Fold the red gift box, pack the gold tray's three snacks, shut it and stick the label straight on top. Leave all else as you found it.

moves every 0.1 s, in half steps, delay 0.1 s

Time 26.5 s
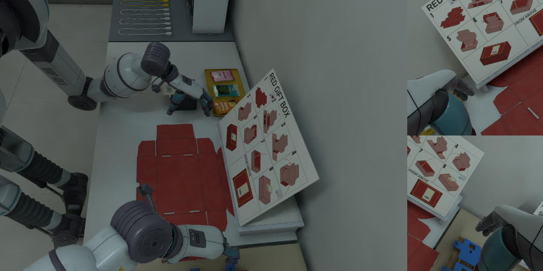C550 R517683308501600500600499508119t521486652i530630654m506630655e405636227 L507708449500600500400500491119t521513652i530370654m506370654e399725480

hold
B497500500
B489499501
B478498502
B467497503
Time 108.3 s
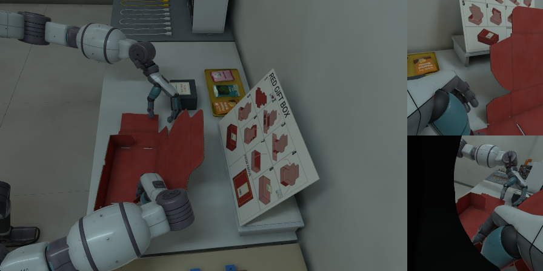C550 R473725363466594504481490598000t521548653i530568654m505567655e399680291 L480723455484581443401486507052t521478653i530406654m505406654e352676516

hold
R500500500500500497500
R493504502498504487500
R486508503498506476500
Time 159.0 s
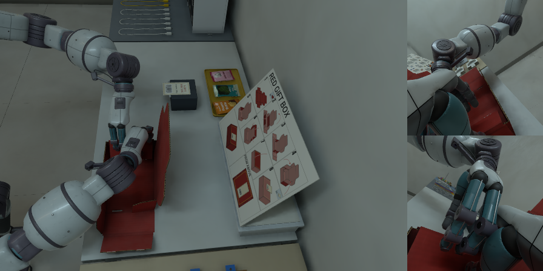C550 R468716412513587547523451584032t521532653i530584654m505584654e372707296 L450713413502599483490517598052t521478653i530406655m506405654e359676511

L504542499507498501500
Rm501501501 L503520497517500503500
L503508494521500501500
L503508494523500502500
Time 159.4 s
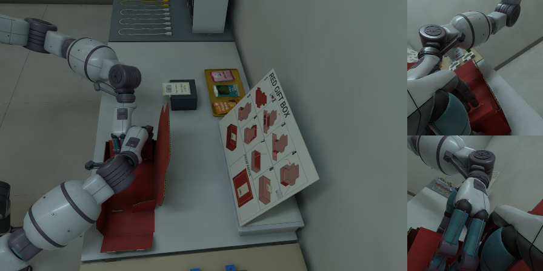C550 R468716412513587547523451584031t521532653i529583655m506584654e372707296 L450723412501600490489510599053t521479653i530406655m506405654e361677508

L503506497517500503500
Ri500493498
Rm499500500 Lm500501500
hold
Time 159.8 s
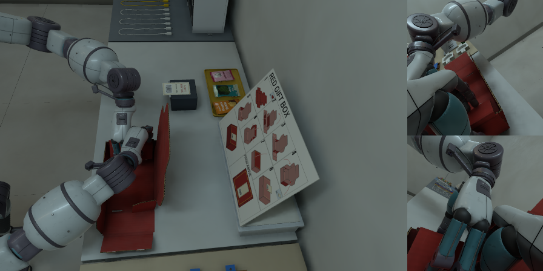C550 R468716412513587547523451584031t521532653i530583654m506584655e372707296 L450723412500600500489500599053t522479653i530406655m506405654e364676507

Rt500499500m499501500
R503500497t500496500i499497499m500505500 Lt500499500
R503474491t500492500i499502499m500510500
R501460473493496502500t500490500i500508500m500511500
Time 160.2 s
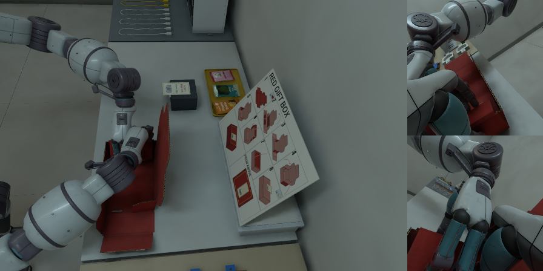C550 R468715412512588546523452585034t521530653i529582654m505586654e373707295 L450724412500600500489500599053t522479653i530406655m506405654e364676507

R495462451490492502500t500489500i501515501m500510500
R490476438489492503500t500489500i501516501m500509500
R490482435490494504500t500489500i500515500m500510500
R489486437492502506500t500489500i500513500m500511500
